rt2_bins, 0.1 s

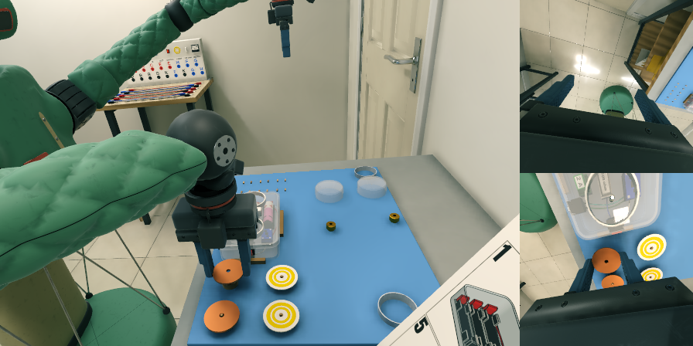R 633 -333 44, 0 0 -100, 100 -2 0, 48. L 763 338 259, 0 0 -100, 0 -100 0, 110. Base. Camera 738 -693 402, -9 87 -48, 99 4 -11

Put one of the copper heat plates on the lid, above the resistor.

0 130 133 139 128 128 128 167 128 128 128 128 128 128 0 128 128 128
